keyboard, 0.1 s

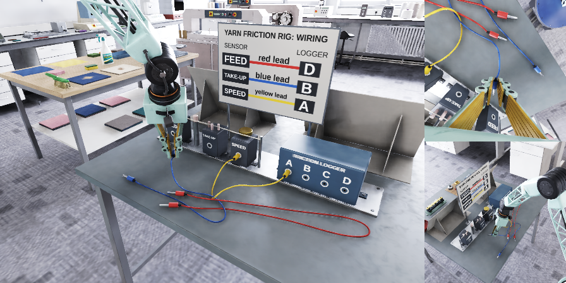R -147 485 815, -3 95 30, -100 -1 -6, 13. Camera 582, -1 48 87, 100 2 0

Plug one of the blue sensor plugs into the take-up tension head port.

> d7 w1 e4 x13
